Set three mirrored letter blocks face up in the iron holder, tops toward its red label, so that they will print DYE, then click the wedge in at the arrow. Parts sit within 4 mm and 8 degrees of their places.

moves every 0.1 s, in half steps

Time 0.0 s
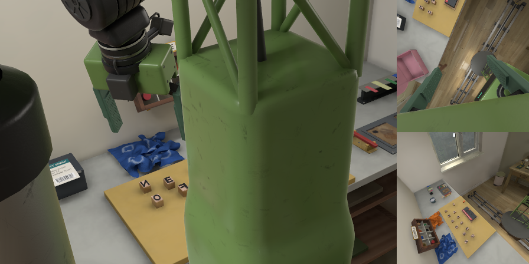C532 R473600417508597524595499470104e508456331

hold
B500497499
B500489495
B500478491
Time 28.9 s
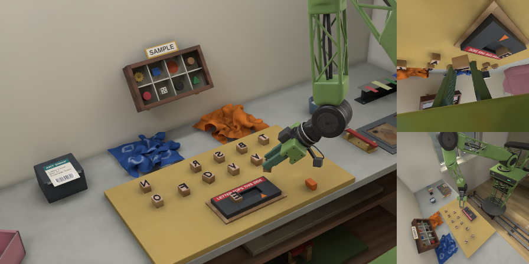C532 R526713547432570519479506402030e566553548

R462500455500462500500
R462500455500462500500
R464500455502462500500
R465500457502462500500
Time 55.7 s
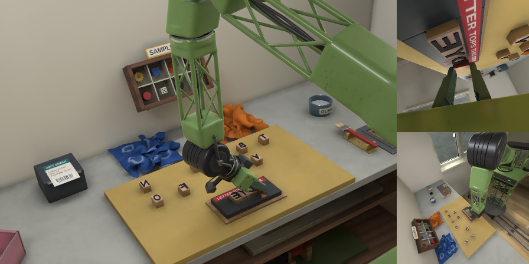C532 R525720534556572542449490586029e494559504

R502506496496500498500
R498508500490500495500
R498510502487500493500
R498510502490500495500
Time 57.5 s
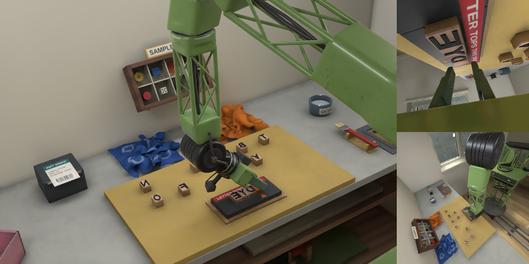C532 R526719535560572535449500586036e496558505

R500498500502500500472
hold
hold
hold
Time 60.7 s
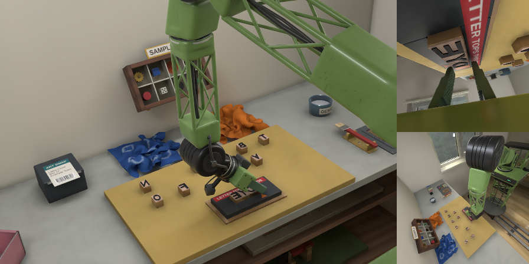C532 R525721534560572536449500586037e494561506

R500500500500500500493
R500500500
hold
hold
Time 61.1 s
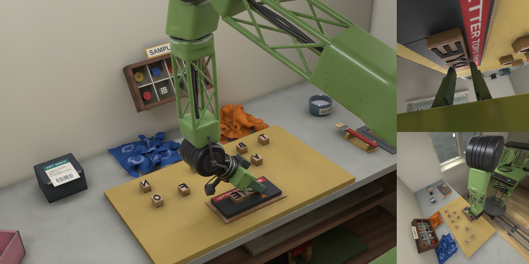C532 R525722534560572536449500586030e494561506

hold
R500498500
hold
R500498500
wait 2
R500500500500500500510
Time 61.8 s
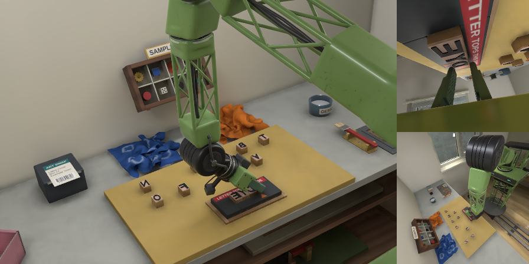C532 R525721534560572536449500586030e494560505

hold
hold
hold
R500496500
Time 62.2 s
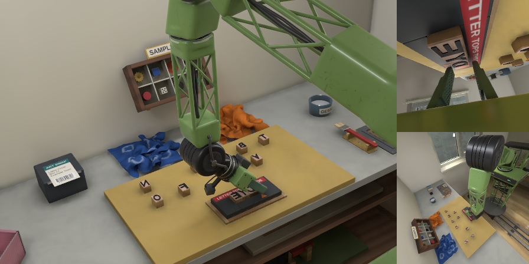C532 R525721534560572536449500586040e495560505

R496480498
R489462493
R473442482
R456430473
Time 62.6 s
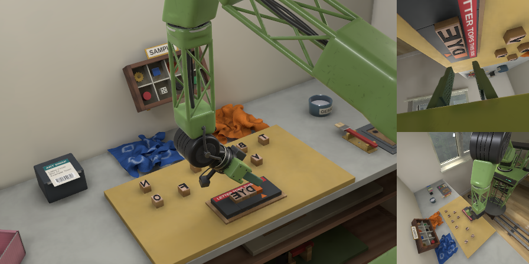C532 R522713533559572536449500586040e495553501

R445432468
R445446468
R460466477
R477482486
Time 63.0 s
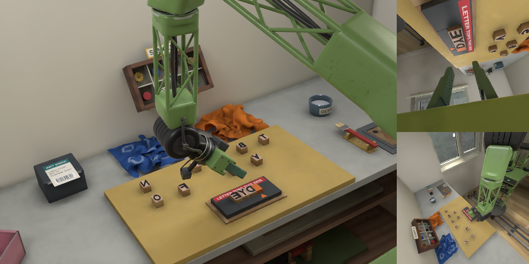C532 R511701526559572536449500586040e493542489

hold
hold
hold
R500500500
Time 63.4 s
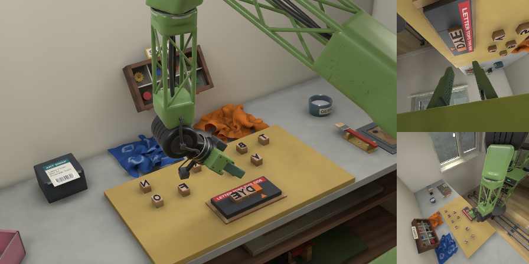C532 R510701525560572536449500586040e492542488

hold
hold
hold
hold
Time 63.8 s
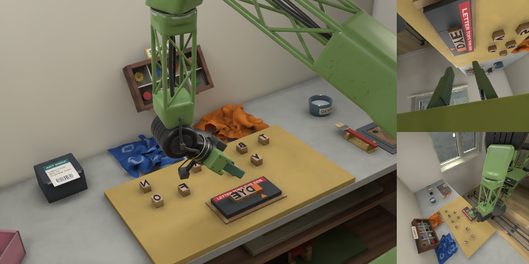C532 R510700525560572536449500586040e492542488

hold
hold
hold
hold
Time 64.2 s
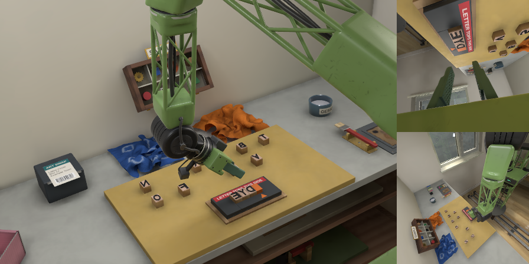C532 R510700525560572536449500586040e492542488

done
